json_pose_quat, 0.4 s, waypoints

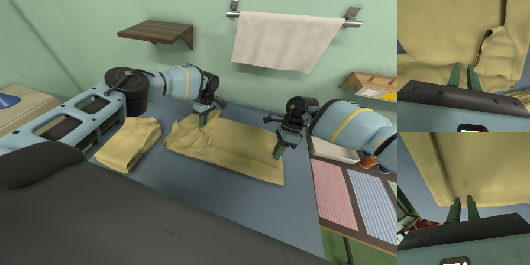R 542 -183 34, -39 -1 -92, 92 1 -39, 16. L 605 161 28, -23 0 -97, -89 41 21, 17. Base. Head 20 52. Camera 177 26 523, 58 21 -78, 35 -94 0
{"right": {"position": [0.542, -0.183, 0.034], "rotation": [0.141, -0.688, -0.697, 0.143], "gripper": 0.016}, "left": {"position": [0.605, 0.161, 0.028], "rotation": [0.096, 0.539, -0.835, -0.061], "gripper": 0.017}, "base": [0.000, 0.000, 0.000], "head": [0.353, 0.900]}

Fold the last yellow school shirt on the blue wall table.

{"right": {"position": [0.555, -0.183, 0.057], "rotation": [0.078, -0.698, -0.707, 0.079], "gripper": 0.020}, "left": {"position": [0.613, 0.162, 0.054], "rotation": [0.050, 0.541, -0.839, -0.031], "gripper": 0.019}, "head": [0.351, 0.898]}
